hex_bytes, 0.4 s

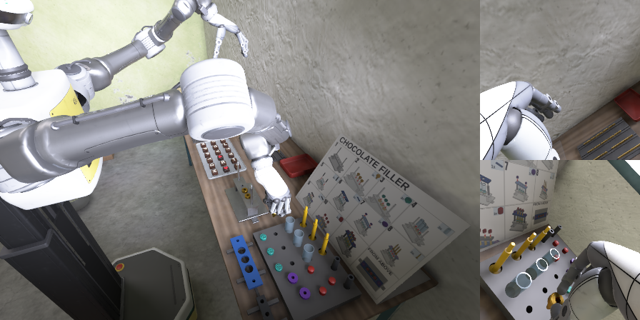R 84 569 491, -8 100 -5, 55 0 -83, 5, tips 17 35 123, 18 66 124, 7 47 71, -11 46 63. L -47 225 989, 0 100 0, -94 0 -33, 104, tips 9 10 133, 25 -112 135, 6 -113 135, -11 -113 131. Base. Camera 697, -2 60 80, 100 4 0

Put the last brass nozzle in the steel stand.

8115755C679581049FFFF8008277F38097DA7E88008107E68008017F37FF8047FE800800800000800800800800800800800800800800800800800800800
